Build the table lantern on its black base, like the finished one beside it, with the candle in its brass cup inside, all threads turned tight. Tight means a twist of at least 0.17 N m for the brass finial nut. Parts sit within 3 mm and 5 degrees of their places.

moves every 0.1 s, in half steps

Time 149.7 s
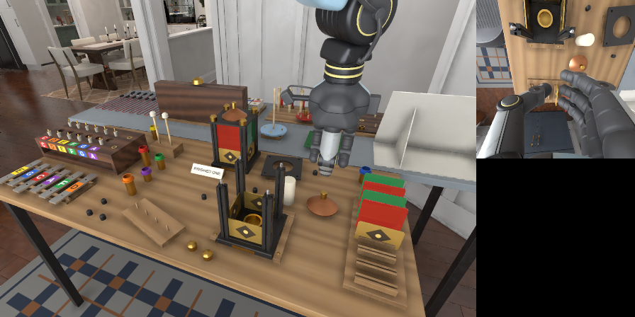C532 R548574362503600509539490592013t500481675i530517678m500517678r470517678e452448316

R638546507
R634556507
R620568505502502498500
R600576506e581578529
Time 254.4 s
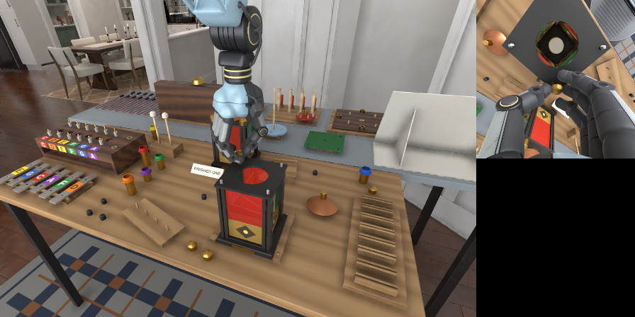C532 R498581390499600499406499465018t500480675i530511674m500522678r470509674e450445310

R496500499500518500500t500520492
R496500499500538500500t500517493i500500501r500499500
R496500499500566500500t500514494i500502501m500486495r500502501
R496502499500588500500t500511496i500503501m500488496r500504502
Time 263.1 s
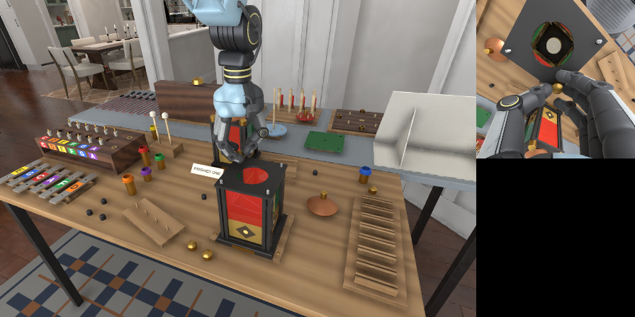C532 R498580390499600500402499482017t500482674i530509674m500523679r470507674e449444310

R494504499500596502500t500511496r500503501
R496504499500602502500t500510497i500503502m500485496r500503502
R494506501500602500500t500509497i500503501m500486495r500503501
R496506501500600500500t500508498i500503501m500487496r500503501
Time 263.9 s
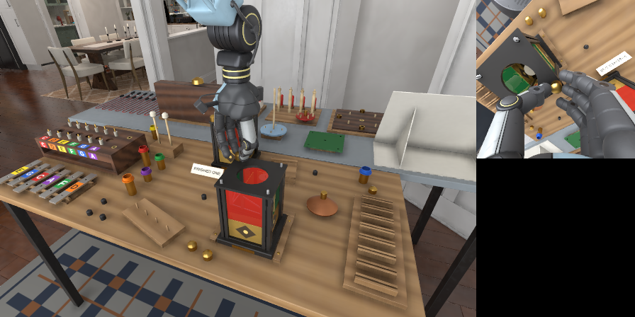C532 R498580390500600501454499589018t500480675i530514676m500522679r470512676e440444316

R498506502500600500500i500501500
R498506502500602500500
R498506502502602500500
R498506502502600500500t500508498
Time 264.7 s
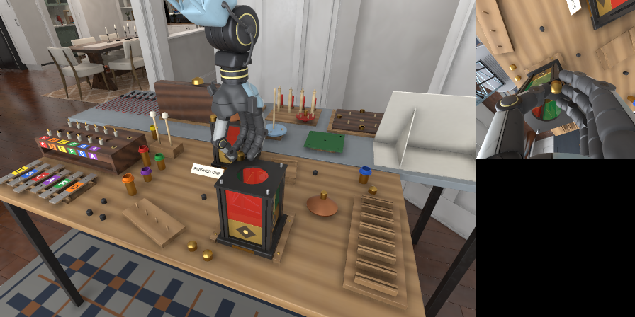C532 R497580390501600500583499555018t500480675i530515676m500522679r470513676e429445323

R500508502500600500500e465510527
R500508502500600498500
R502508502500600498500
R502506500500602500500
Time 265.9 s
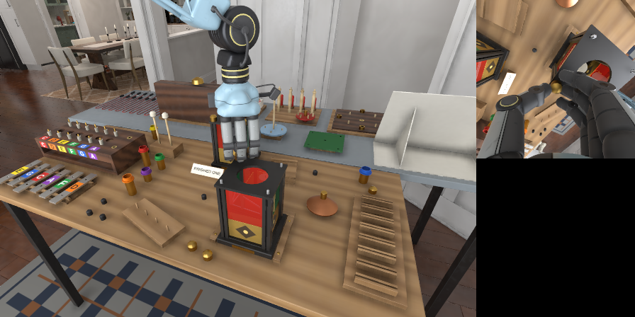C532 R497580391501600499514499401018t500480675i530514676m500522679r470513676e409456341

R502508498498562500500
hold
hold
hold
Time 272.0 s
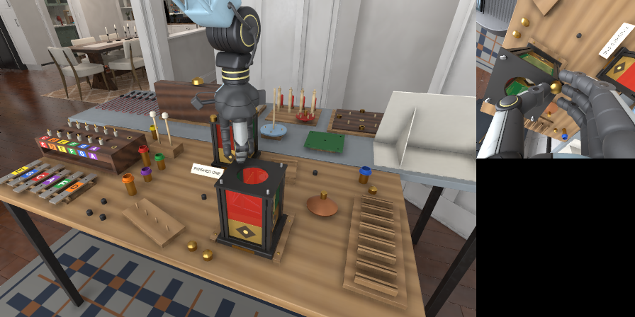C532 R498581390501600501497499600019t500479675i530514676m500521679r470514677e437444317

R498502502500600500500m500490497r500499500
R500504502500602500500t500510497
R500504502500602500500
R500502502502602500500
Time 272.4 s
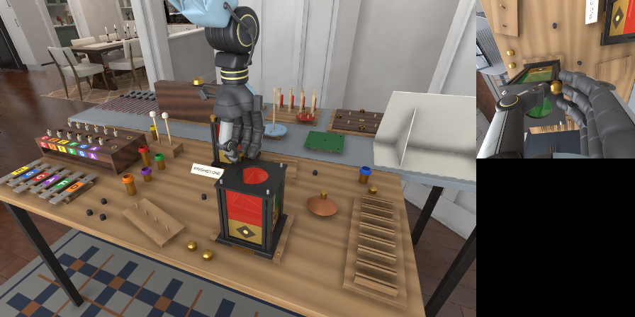C532 R497581390501600500561499579019t500479675i530514676m500521679r470513677e432445321

R501504504502602500500e467506523
R500504502502602500500t500508497r500501500
R500504502500600500500
R502504502500600500500t500507497m500491497
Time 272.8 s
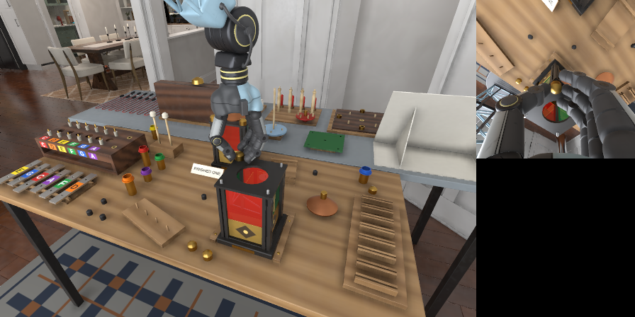C532 R497581390501600500598499522019t500479675i530514676m500521679r470514677e426446325

R502504502500600500500
R502502502500602500500t500508497m500490497
R502504502500602500500t500510497i500499500r500499500
R502504502500602500500t500511496m500489496r500498499e460518532
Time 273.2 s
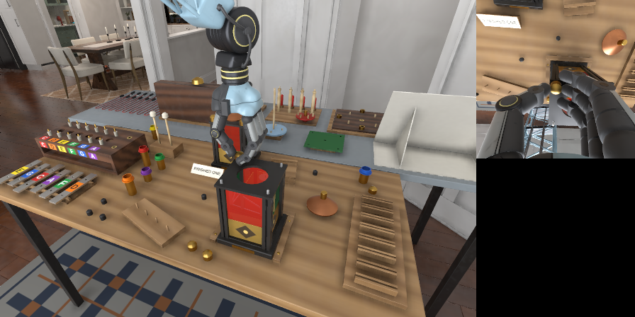C532 R497581390501600499589499455019t500479675i530514676m500521679r470514676e421449330

R502502500500604498500m500488496
R502504500500606498500
R502504500500606500500t500510497
R502504500500604500500
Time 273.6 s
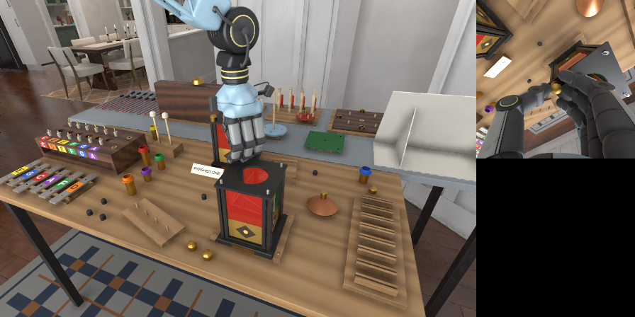C532 R497581390501600499545499411019t500479675i530514676m500521679r470513676e413453337

R502504500498604500500
R500502500498602500500
R502504500500576500500t500509497m500489496r500501500
R500502498500538500500t500508497i500501500
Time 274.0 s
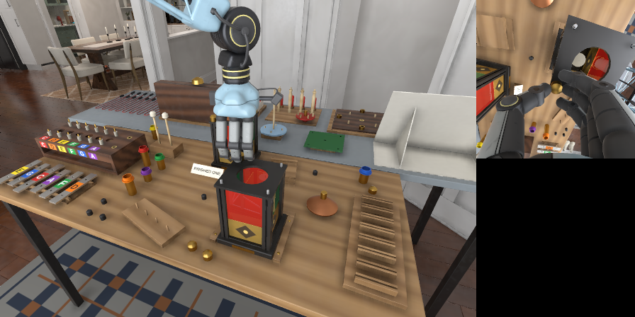C532 R498581391500600499478499402019t500479675i530514676m500522679r470513676e407458344

R500504498t500507498m500489497r500501501
hold
Rm500488496
Rt500505499m500492498
R500502498t500501500m500498500
Rt500500499m500501500
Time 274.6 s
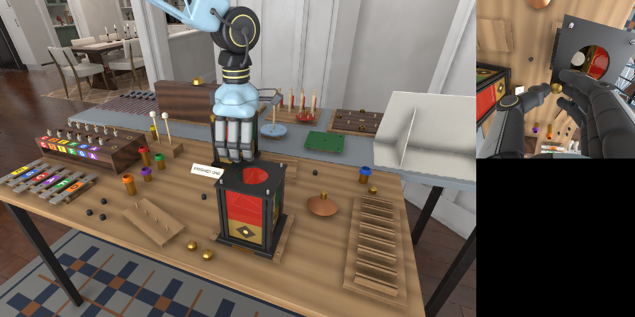C532 R497581390500600498476498403020t500479676i530514676m500522679r470514677e407458344

R500500500t500499500i500501500r500501500
R500490500i500502500m500501500r500502500
R500462498t500499500i500502500m500501500
R490436487500502500500t500497500i500504500m500504500r500504500
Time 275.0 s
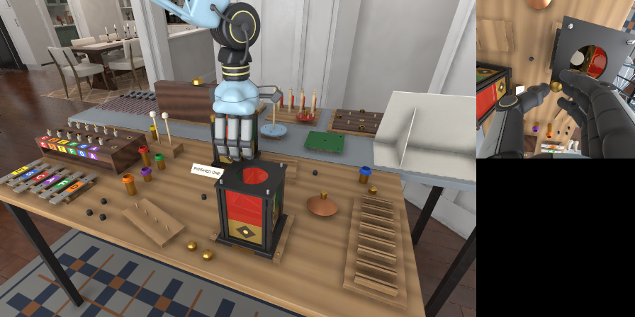C532 R497578390500600498477498403023t500477676i530516676m500524679r470515677e406457343

R465432465500510500500t500493500i500509501m500505499r500510501
R442440444500516500500t500494500i500509501r500510501e447448423
R430462433500518500500i500507501m500502499r500508501
R432482433498516500500i500504501
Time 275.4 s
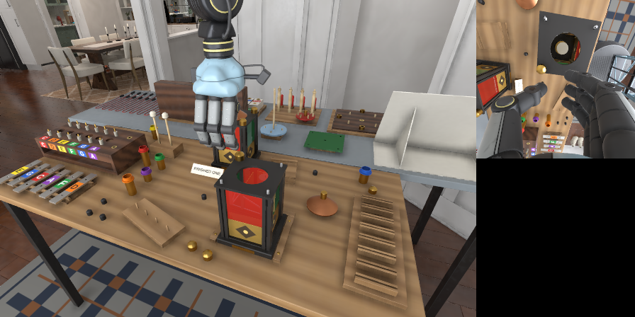C532 R490566383500600499470499405033t500472676i530524677m500528678r470524678e397448329

R434498435498518502500
R432508435498518502500r500501500
R430522431498518500500i500501500m500499500r500501500
R430536431498518500500
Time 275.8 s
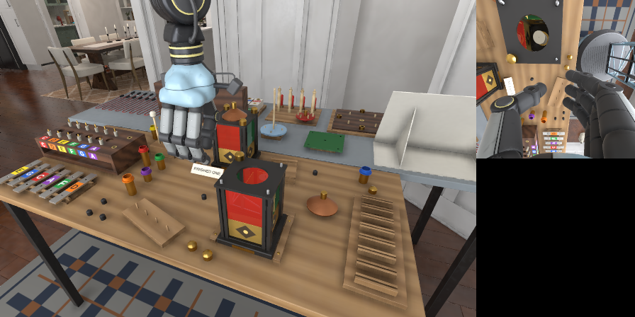C532 R475566368500600499457499410034t500471676i530527678m500528678r470527678e390441314

R439566442498516500500e486486460
R458604460498510500500e504504514
R481628478498506500500e513524563
R493628493e518536586
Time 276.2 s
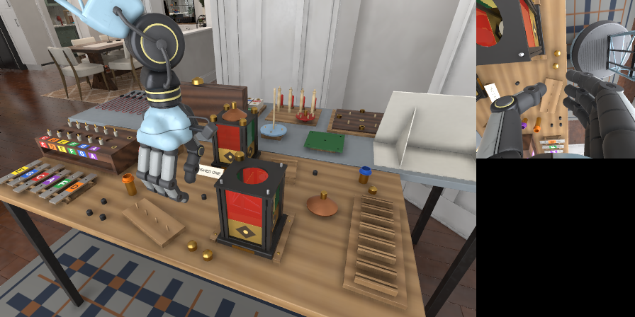C532 R466584359500600498450499414033t500471676i530527678m500527678r470527678e389441315

R498618498e526540585
R502616500e534544584
R502620500e542548583
R502606500e552538565
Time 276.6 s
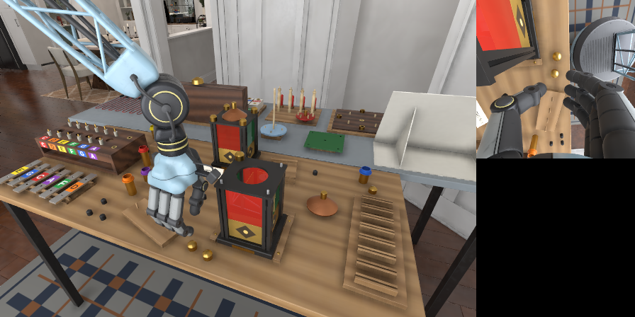C532 R465608359500600498449498414033t500471676i530527678m500527678r470527678e395451334

R502584500
R500550500
R500522500
hold
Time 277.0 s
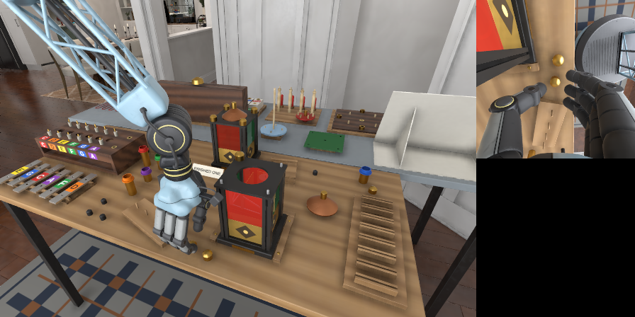C532 R465620358500600498449498414033t500471676i530527678m500527678r470527678e402456341

hold
hold
R496522503500506500500
R495540505500510500500
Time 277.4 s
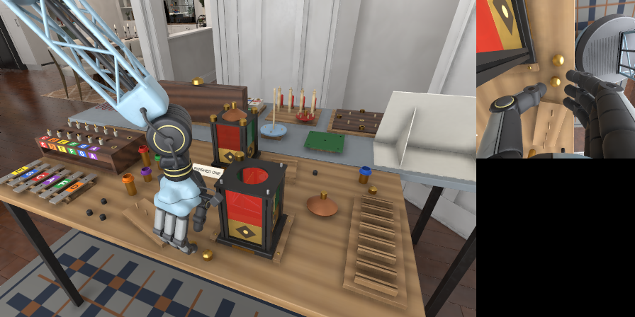C532 R465620359500600498448499414033t500471676i530527678m500527678r470527678e402456342

R497550505500508500500
R500542502
R502526498
R502512500
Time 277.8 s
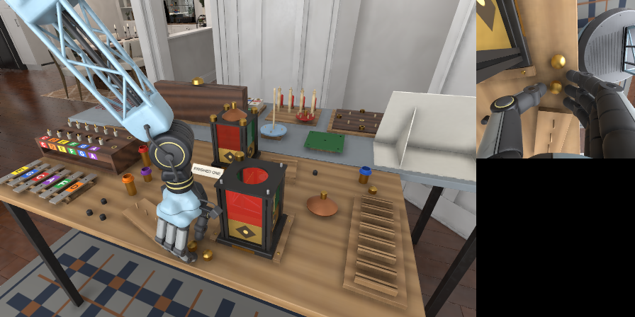C532 R465628359500600498445498416032t500471676i530527678m500527678r470527678e406461347

hold
hold
Rt500503500i500497500m500497500r500497500
Rt500506500i500494500m500493500r500494500
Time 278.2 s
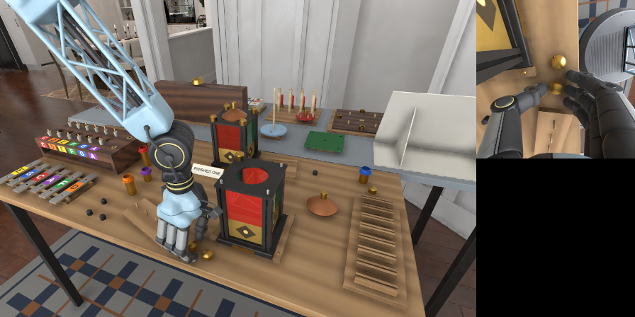C532 R465628359500600499445499416030t500472676i530526678m500526678r470526678e406461347

Rt500509500i500491500m500490500r500491500
Rt500504500i500496500m500495500r500496500
R498504498t500501500i500495500m500499500r500495500
Rt500505498i500498499m500496498r500498499
Rt500516494i500493498m500490497r500493498
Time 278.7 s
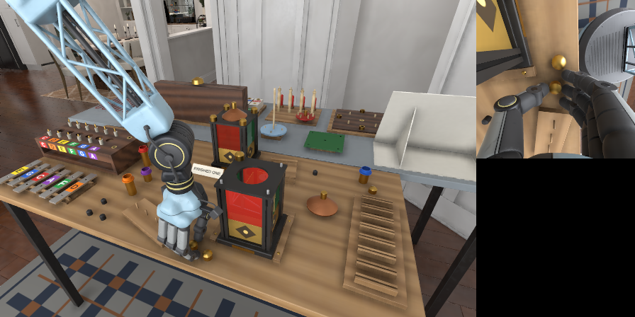C532 R465628359500600499445499416022t500476676i530518678m500521678r470518678e406461347

Rt500526489i500489496m500485495r500489496
Rt500526488i500489496m500483494r500489496
Rt500524489i500491497m500479493r500491497
Rt500520491m500475491
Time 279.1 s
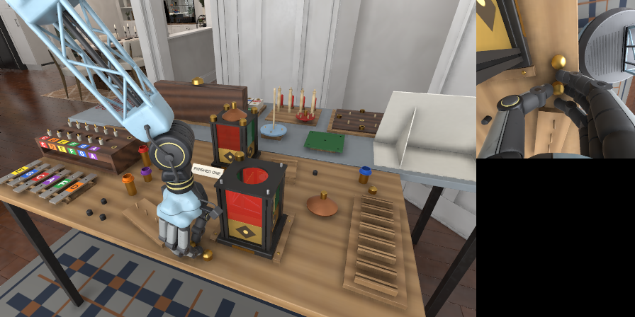C532 R465628359500600499445499416017t500484673i530507674m500525679r470507674e406461347

Rt500517493i500498500m500478493r500498500
Rt500514494i500501500r500501500
R500500498t500511496i500503501m500480494r500503501
R500474498t500510497i500504502m500481495r500504502
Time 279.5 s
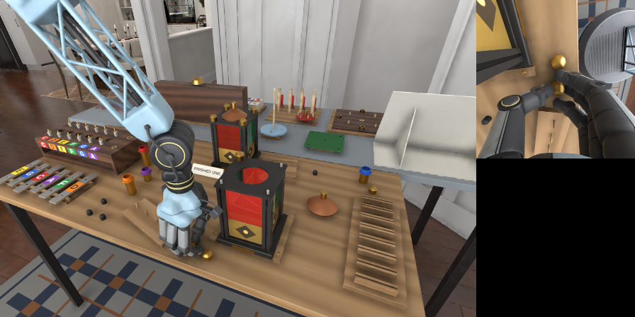C532 R465628359499600498445498416018t500484673i530506673m500525680r470506673e406461347

R500440500t500509497m500478493
R500402500m500476492
R498384500t500507498i500502501m500482495r500502501
R500378500t500506498m500483495
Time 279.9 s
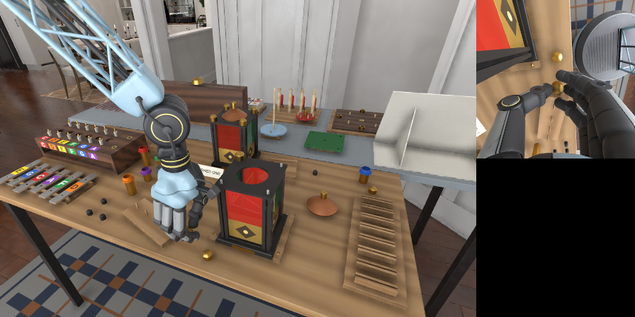C532 R465611359500600499445499416018t500483675i530509675m500525680r470509675e398452335

R500380500t500505499i500502501m500484495r500502501
R500384500t500504499i500503501m500485495r500503501
R500388502t500503499m500486496r500503501
R502392500t500503499i500503501m500487496r500503501
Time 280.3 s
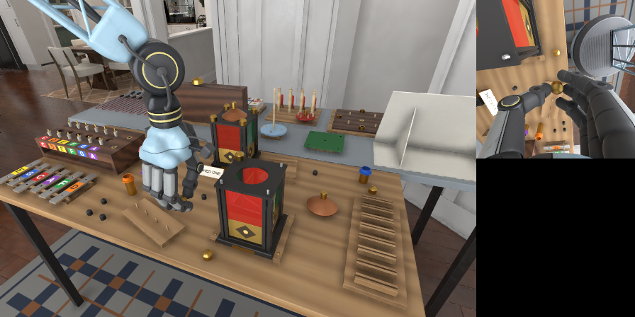C532 R465587359500600499445499416019t500480676i530512676m500523680r470512676e391441315

R508406501500482500500t500503499m500488496
R516424500500448500500
R526446498498418500500t500505498m500488496
R530462498498404500500t500507498
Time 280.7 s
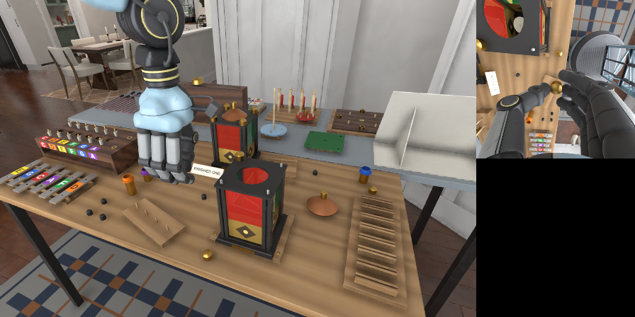C532 R467571359500600499473499404020t500478676i530513677m500521679r470513677e396434299

R530474498500400500500t500508497m500488496
R528480498500402500500r500499500
R530484496500406500500
R528488498500410500500t500508497i500499500
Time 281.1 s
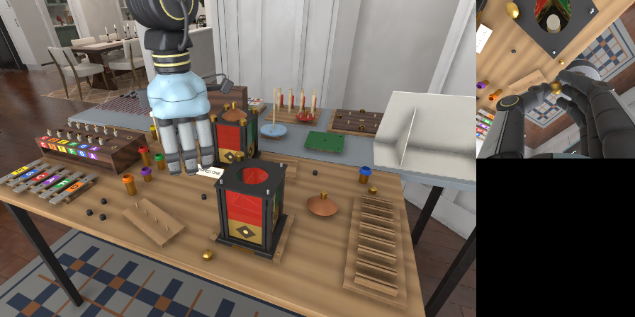C532 R473566358501600499539499408019t500479676i530513677m500521679r470513677e406432292

R526490498500410500500
R526492498500412500500
R526494498500414500500
R526496496500414500500
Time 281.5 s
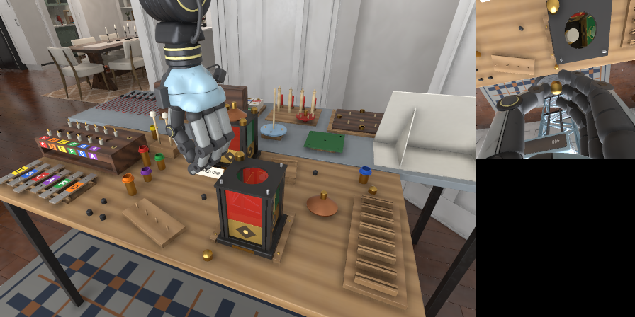C532 R478564358501600499585499447019t500479676i530513677m500521679r470513677e410431290

R526496496502414500500
R524496499502416500500
R524498499500416500500
R524498499500416498500
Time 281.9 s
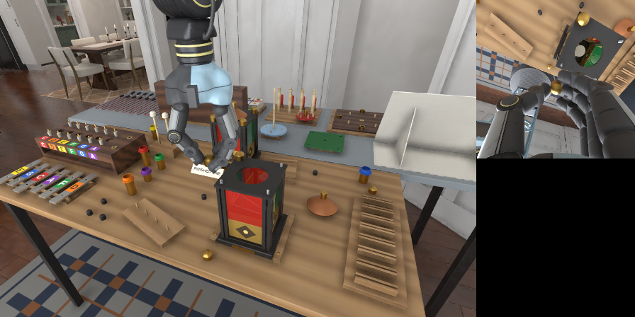C532 R483563357501600500600499503019t500479676i530513677m500521679r470513677e413431290

R524500499500418498500
R524498497500418500500
R524500497500418500500
R524502499500418500500t500507498i500501500m500489497r500501500
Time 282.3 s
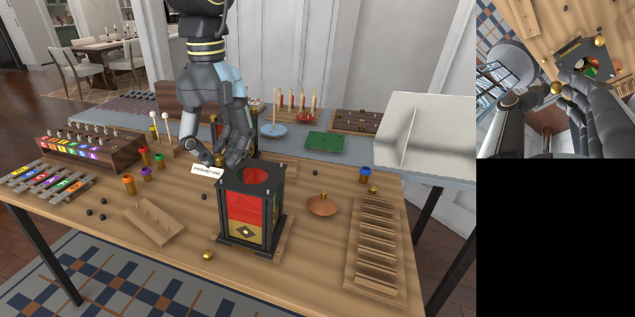C532 R488562357501600500582499557019t500479676i530513677m500521679r470513677e416432290

R524502497500418500500
R524502497500418500500
R524502499500418500500m500488496
R526502496500418500500e510502511
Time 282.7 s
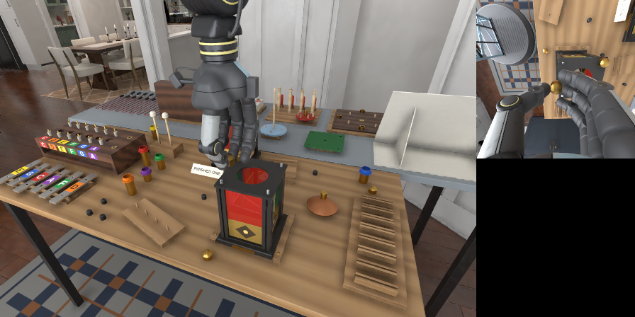C532 R493562356501600501539499592019t500479676i530513677m500521679r470513677e418432292

R526504498500416500500e510504511
R524504499500416500500e511504508
R526504496500418500500
R526504496500418500500
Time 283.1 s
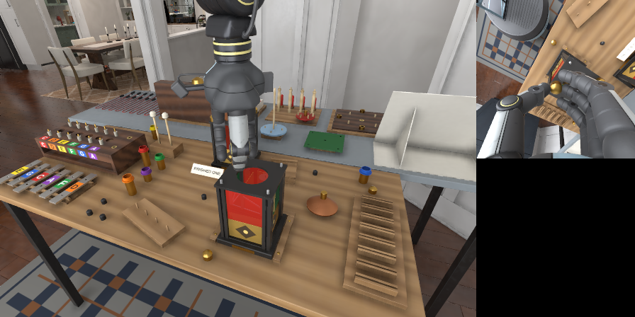C532 R498563356500600501482499598019t500478676i530513677m500521679r470513677e421433294

R526508496500418498500
R526508498500418498500
R526508498500418500500
R528510498500418500500
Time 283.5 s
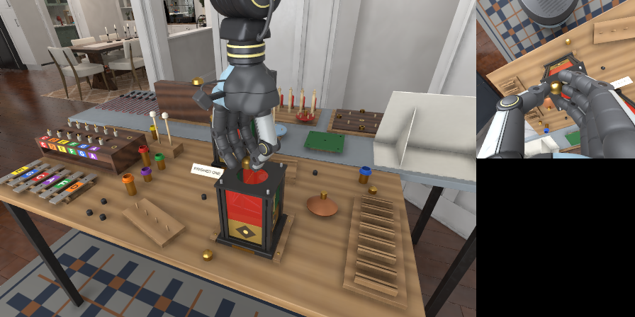C532 R503564355500600500432499573019t500478676i530513677m500521679r470513677e425434296

R530512496500418500500
R530514496500416500500
R530518498500416500500
R528524498500420498500
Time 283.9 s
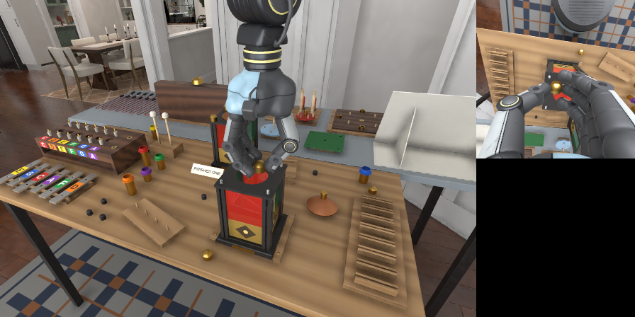C532 R509567355499600500403499524019t500478676i530513677m500521679r470513677e430435299

R518526497502436498500
R510526499500454500500
R504518499500474500500
hold
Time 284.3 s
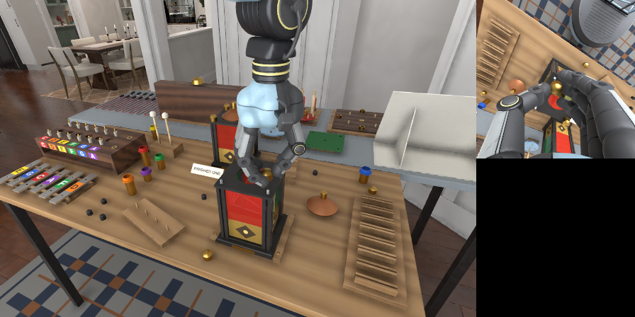C532 R512571355499600499401499489019t500478676i530513677m500521679r470513677e434437301

hold
hold
hold
R502514502e498502512
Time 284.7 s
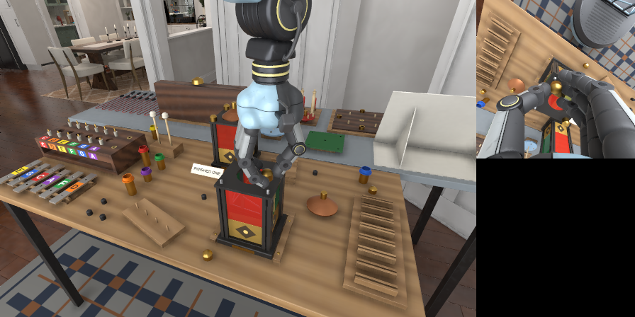C532 R512571355499600500401499488019t500478676i530513677m500521679r470513677e434437301

R502526502
R502534502
R502530500
R502516498
